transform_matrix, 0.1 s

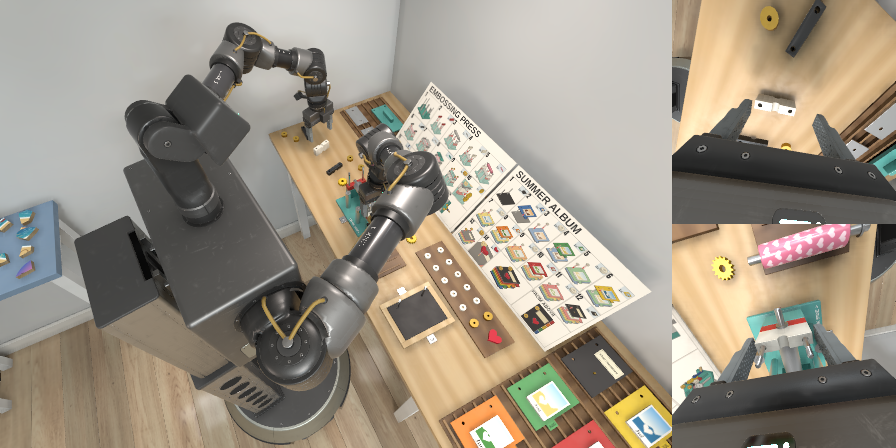R 501 88 105, 0 0 -100, -99 12 0, 80. L 543 506 81, 0 0 -100, 98 19 0, 86. Base. Camera 67 -413 1027, 27 47 -84, 84 -54 -4
right matrix: -0.120 -0.993 -0.004 0.501 -0.993 0.120 -0.002 0.088 0.002 0.004 -1.000 0.105; gripper: 0.080
left matrix: -0.187 0.982 -0.003 0.543 0.982 0.187 -0.002 0.506 -0.001 -0.004 -1.000 0.081; gripper: 0.086
base: 0.000 0.000 0.000

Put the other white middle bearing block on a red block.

right matrix: -0.120 -0.993 -0.005 0.501 -0.993 0.120 -0.001 0.088 0.002 0.005 -1.000 0.118
left matrix: -0.187 0.982 -0.003 0.541 0.982 0.187 -0.001 0.503 -0.001 -0.003 -1.000 0.073
